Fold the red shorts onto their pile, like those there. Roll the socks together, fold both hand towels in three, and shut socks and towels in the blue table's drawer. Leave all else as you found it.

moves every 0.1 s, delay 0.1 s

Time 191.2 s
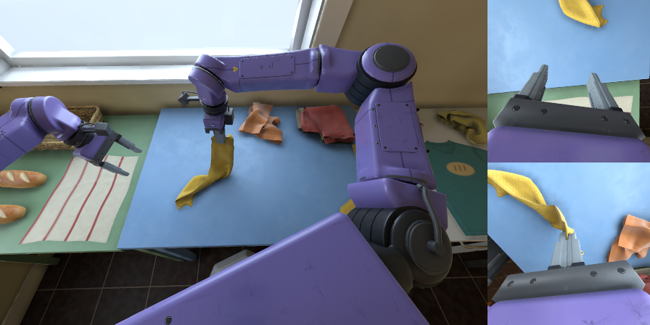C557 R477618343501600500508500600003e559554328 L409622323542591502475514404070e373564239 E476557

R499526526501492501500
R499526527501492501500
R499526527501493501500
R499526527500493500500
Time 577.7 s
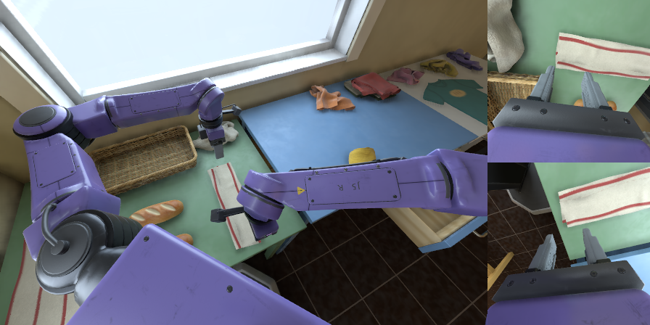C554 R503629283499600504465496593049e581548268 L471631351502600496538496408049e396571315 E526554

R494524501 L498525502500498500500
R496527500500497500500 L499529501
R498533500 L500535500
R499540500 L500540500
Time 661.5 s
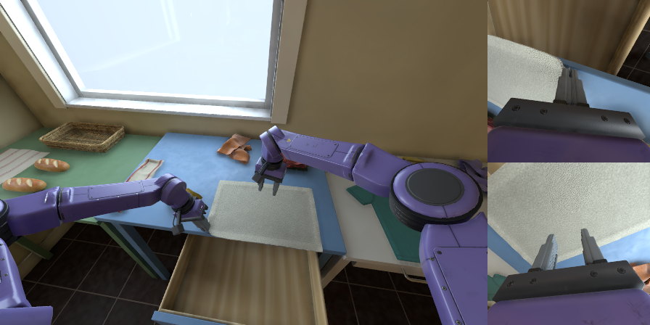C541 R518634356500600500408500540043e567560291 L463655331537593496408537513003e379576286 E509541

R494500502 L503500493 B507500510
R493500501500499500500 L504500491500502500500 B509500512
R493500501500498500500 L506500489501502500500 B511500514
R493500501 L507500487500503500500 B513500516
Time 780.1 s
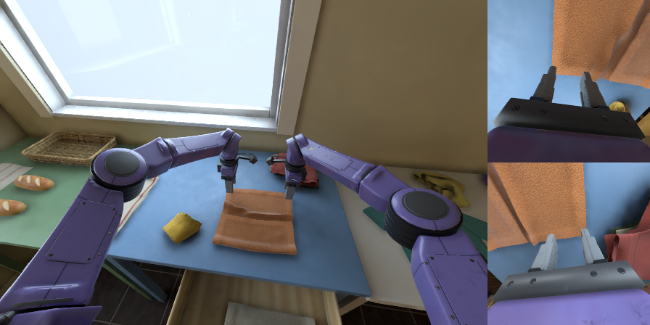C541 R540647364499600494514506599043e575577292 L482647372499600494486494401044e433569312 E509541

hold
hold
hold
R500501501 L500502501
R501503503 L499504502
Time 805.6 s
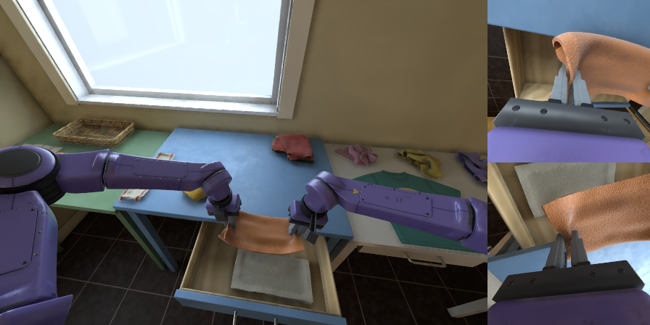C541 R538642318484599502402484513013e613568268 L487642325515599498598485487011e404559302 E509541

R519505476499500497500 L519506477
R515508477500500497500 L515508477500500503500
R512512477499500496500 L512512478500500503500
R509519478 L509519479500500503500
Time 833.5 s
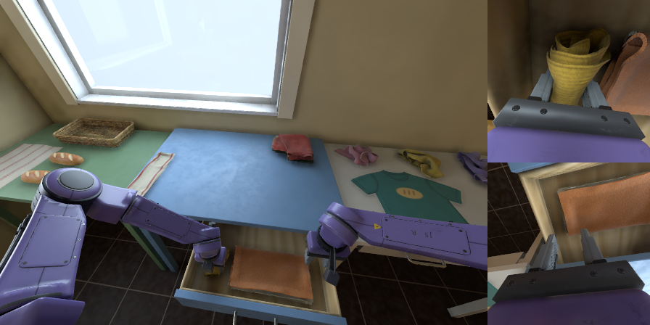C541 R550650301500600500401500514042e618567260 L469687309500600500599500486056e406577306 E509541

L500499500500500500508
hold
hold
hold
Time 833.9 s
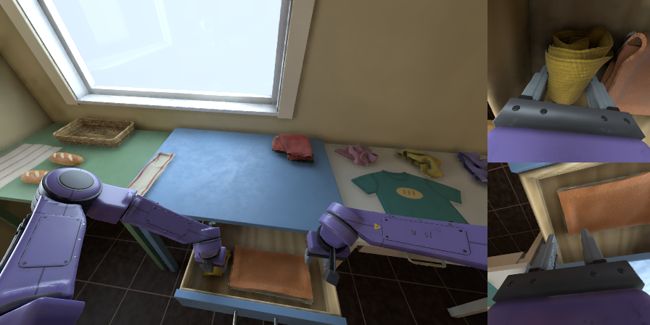C541 R550650301500600500401500514042e618567260 L469687309500600500599500486064e405577306 E509541

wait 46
L500500500500500500508
hold
L500499500
hold
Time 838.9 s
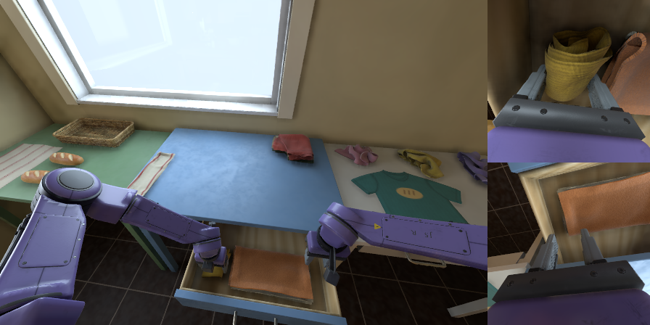C541 R550650301500600500401500514042e618567260 L469687309500600500599500486072e405577306 E509541

hold
hold
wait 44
L500500500500500500506
hold
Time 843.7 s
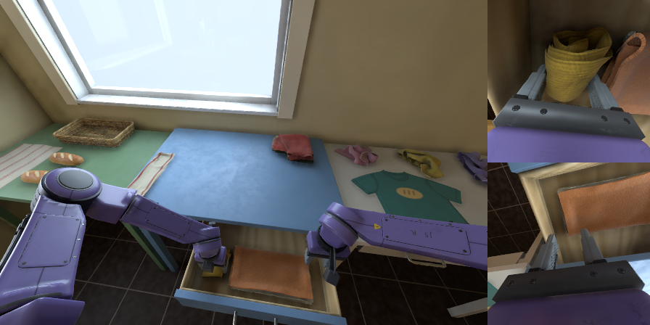C541 R550650301500600500401500514042e618567260 L469687309500600500599500486074e405577306 E509541

L500499500
L500497500
L500495500
L500491500
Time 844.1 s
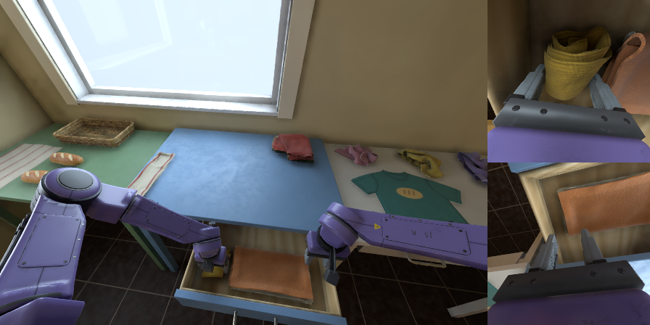C541 R550650301500600500401500514042e618567260 L469686309500600500599500486078e405577306 E509541

L500487499
L500482499
L500477500
L500473500
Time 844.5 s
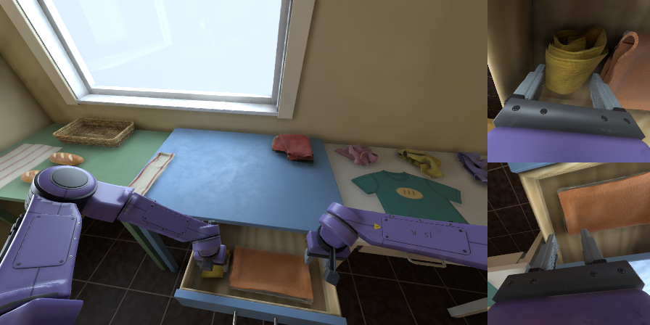C541 R550650301500600500401500514042e618567260 L469682309500600500599500486078e404574305 E509541

L500469500
L500466500
L500464500
L500465500
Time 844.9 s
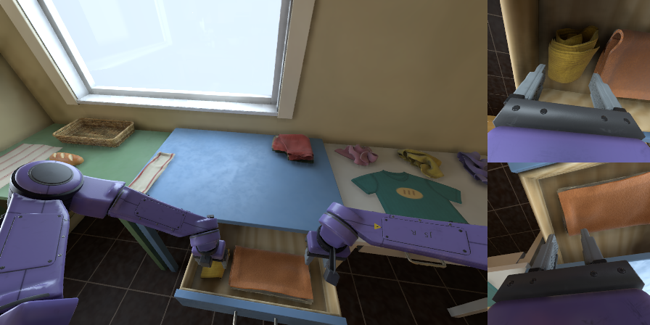C541 R550650301500600500401500514042e618567260 L469672309500600500599500486078e400568302 E509541

L500466500
L500471500
L500476500
L500484499
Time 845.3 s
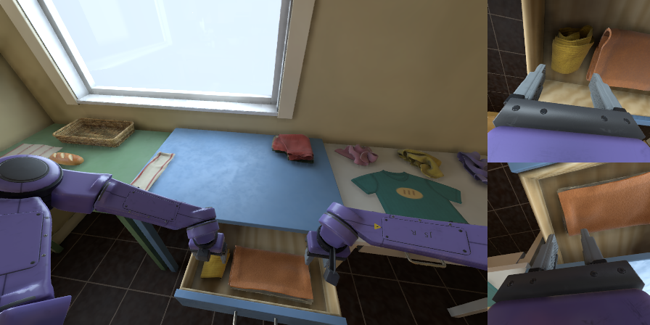C541 R550650301500600500401500514042e618567260 L469663309500600500599500486078e398563300 E509541

L500491500
hold
hold
hold
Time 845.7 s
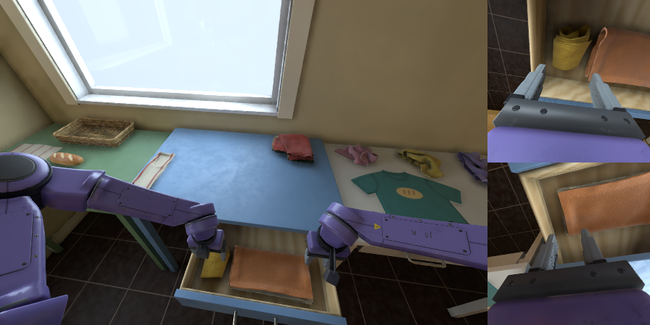C541 R550650301500600500401500514042e618567260 L469659309500600500599500486078e397561299 E509541

R493500500500500500497 L498496500
R485500501499499500500 L496491501500500500495
R474500501499498500495 L493484502
R464500501499497500489 L490479503500500500492
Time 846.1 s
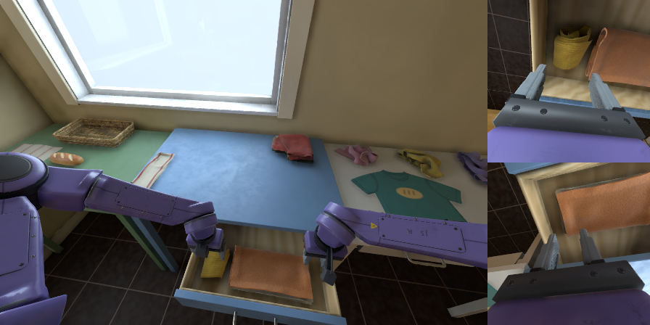C541 R546650301500600500401500513035e616567263 L468656309500600500599500486073e395560297 E509541

R456501500499496500500 L488474505
R451501498498496500495e467504537 L486471506500500500496
R450502495498496501500 L485471508
R450502493498496501493 L483473508500500500496
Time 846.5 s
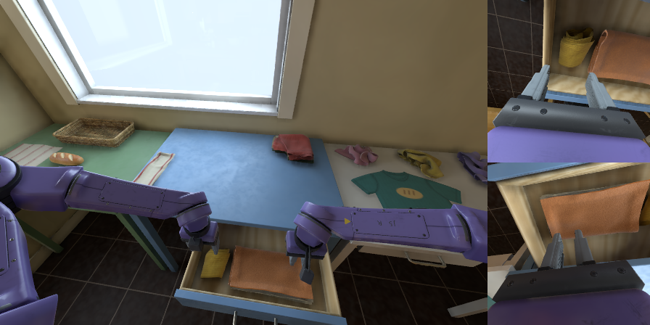C541 R532650300501600498400501509023e606567274 L464648311500600500599500486064e390557292 E509541

R451503491498495501500 L483477509
R451503489498495501494 L482480510
R453503487498495500500 L482484511
R454504486498496501497 L481487512500500500496
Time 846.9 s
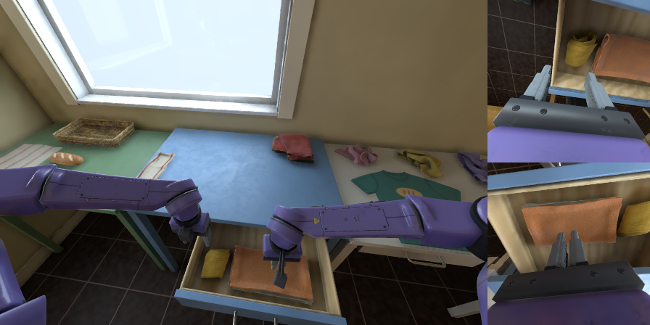C541 R519651298500600496400500504010e597568282 L459642313500600500599500486060e386556287 E509541

R456504485499496500500 L480489512
R457504484499495501495 L480490513
R459504482498495501500 L479491515
R459504480497495501500 L479491516500500501496
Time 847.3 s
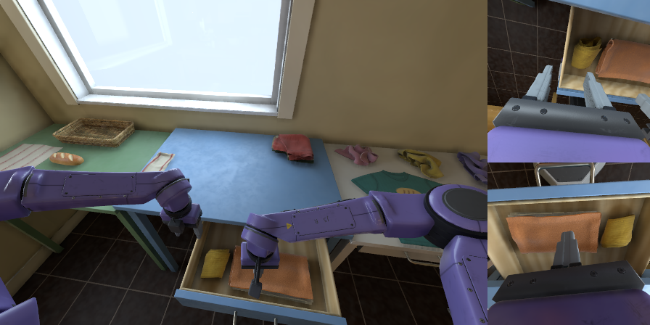C541 R504652293501600494400501499000e585570289 L453638317500600500599500486056e381557282 E509541

R459504475497494500500 L479492518
R458505469496493500500 L478492519
R457505462496492500500 L477493520
R458506458495492500500 L476493521500500500496
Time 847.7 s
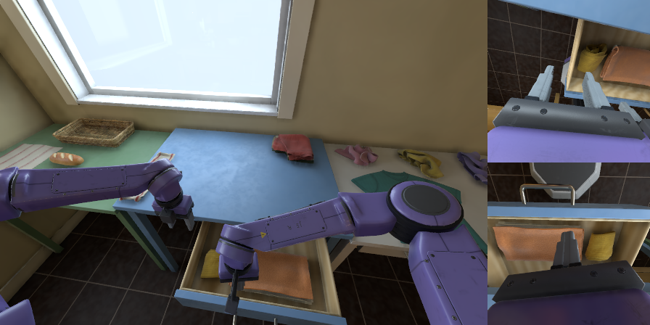C541 R490654283501599490400501491000e569573293 L445635324500600500599500486052e378558278 E509541

R462507458495491500500 L476495522
R469509463495491500500 L476495524
R479513473495493500500 L476496525
R488518484496495500500 L476496526500500501496
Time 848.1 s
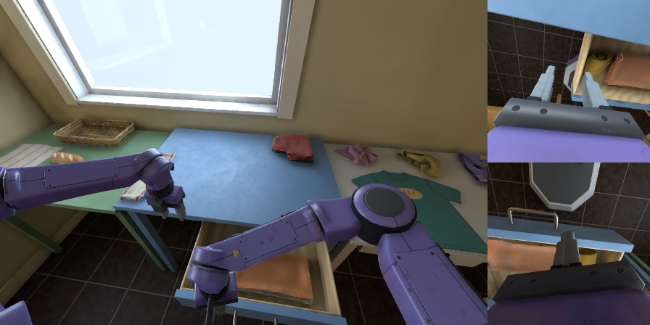C541 R479657271503599485402500482000e556577295 L437634331500600500599500486048e377558277 E509541

R495527493498497500500 L476497525
R498534498e493522499 L477498524
R500535500 L481499520
R500530501 L485500516
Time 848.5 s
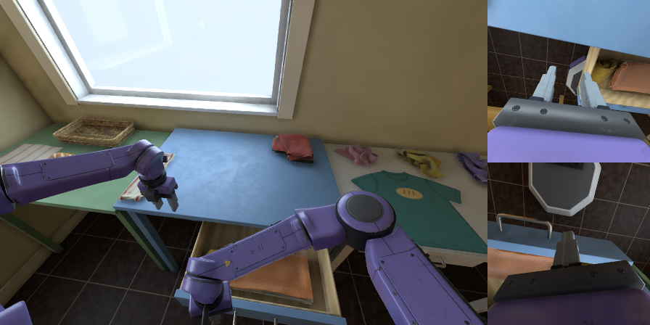C541 R477665270504598483402500479000e553582294 L430633338500600500599500486044e377559277 E509541

R501519501 L491500510
hold
hold
R500501500
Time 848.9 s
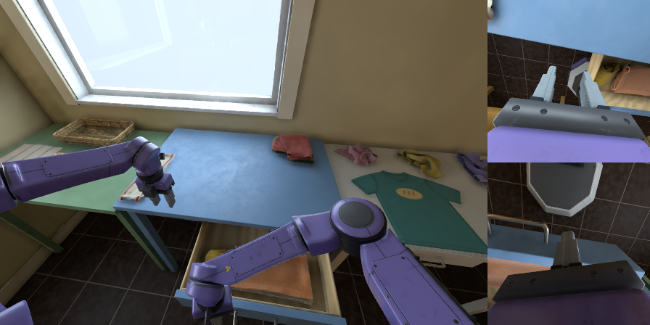C541 R478671270504598483402500479000e552587294 L427633342499600500599501486044e377558277 E509541

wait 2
R500500504501500501500
R501500509503500501500
R502501516506500501500
R503502521509500502500
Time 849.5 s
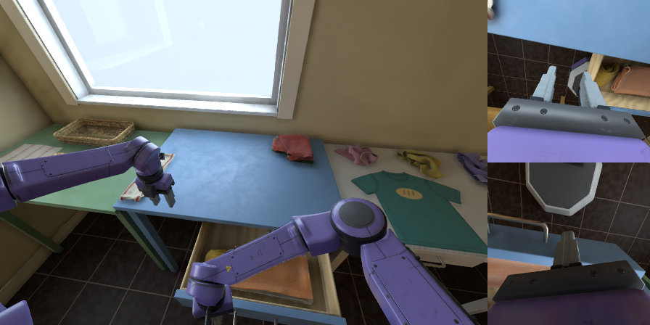C541 R478672271503599484402500479000e553587294 L427633342499600500599501486044e377558277 E509541

R504503526512500502500
R505504532514501503500
R506505536515501503500
R506506537515502503500
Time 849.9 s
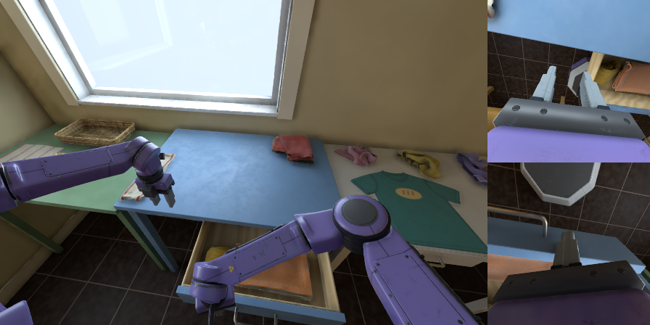C541 R478672277501600495402500479000e554584296 L428633342499600501599501486044e378559279 E509541

R507506536516502503500
R507507535516502503500
R507508534516502503500
R507509534516502502500
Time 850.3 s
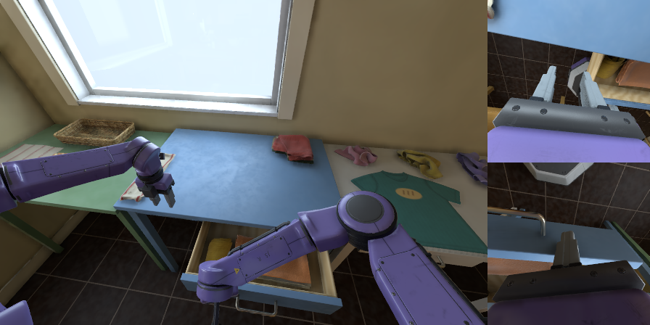C541 R479673287497599513402499480000e555581296 L428633342499600500599501486044e377559279 E509541

R507510534516502502500
R507510534516502502500
R506510534516502502500
R506510534516502502500
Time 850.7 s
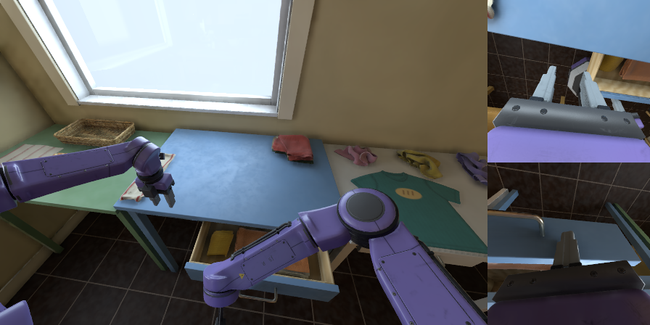C541 R481674296494595530402500482000e554579295 L427633342499600500599501486044e377559279 E509541

R506510533516502502500e498505501
R506510533516502502500e498506501
R506510533516502502500e497506501
R507511534515502502500e494505500
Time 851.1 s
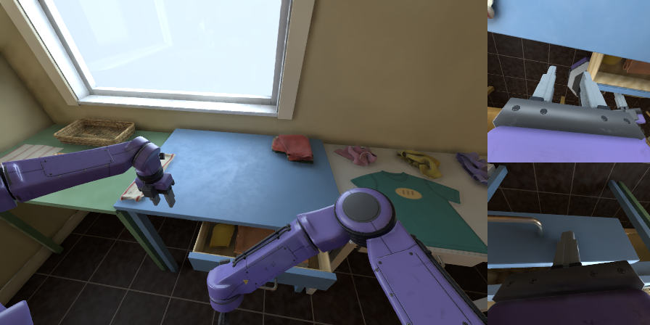C541 R482676304492589546401500483000e553579296 L427633342499600500599501486044e377559279 E509541

R506510534515502503500
R506510534515502503500
R506510534515502503500
R507510535515502502500
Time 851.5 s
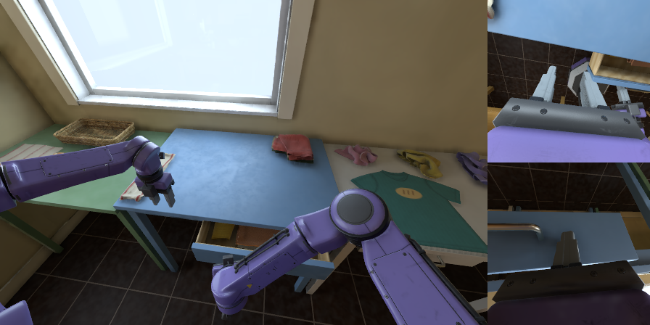C541 R483677312490579560401500485000e550580295 L427633342499600500599501486044e377558278 E509541

R507510536515502502500
R507510537515502502500
R507511538515502502500e499519499
R507510538515501502500e504524499
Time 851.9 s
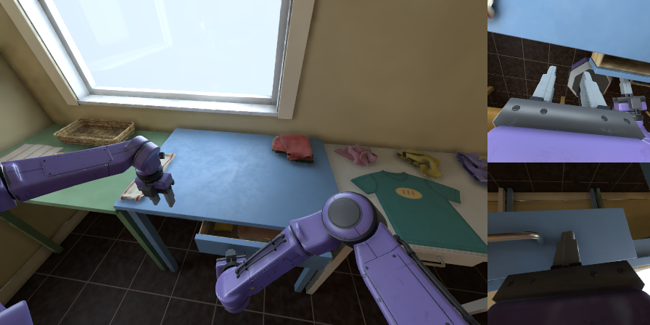C541 R484678321489568573401499486000e547582295 L427633342499600500599501486044e377558279 E509541

R507509539515501502500e502526498
R507508539515501502500
R507506537512501501500
R507506534509501501500
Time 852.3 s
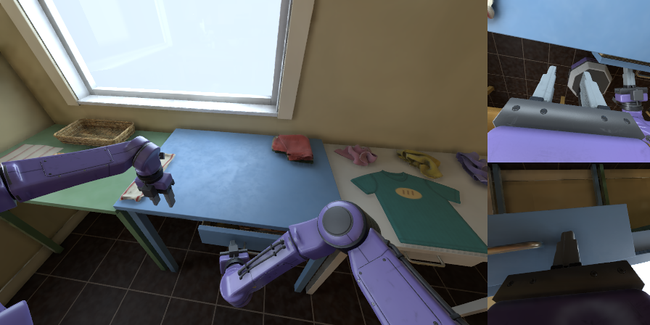C541 R485680331488554584401499487000e547589294 L427633342499600500599501486044e377559279 E509541

R506505529506501501500e503513499
R505505524e507511500
R505505518e508510500
R504505513500501500500e506506500
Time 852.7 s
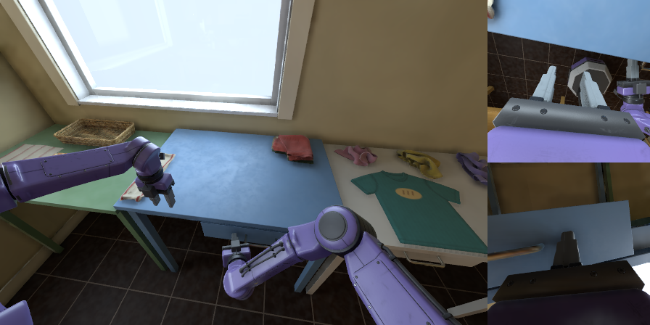C541 R486680337488547587401500487000e547591294 L427633342499600500599501486044e377559279 E509541

hold
hold
hold
hold
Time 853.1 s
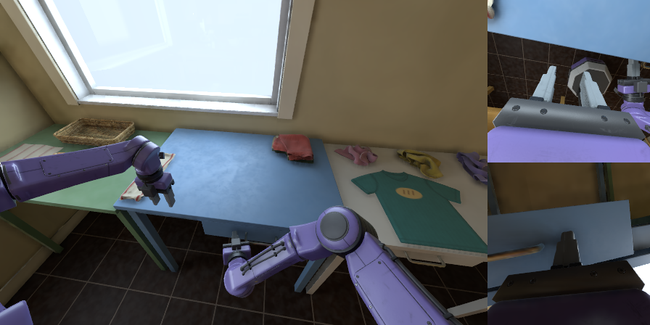C541 R486680339488546588401500487000e548592294 L427632342499600500599501486044e377558278 E509541

hold
R504505511
R504505514
R505505517
R505505518
R505505518
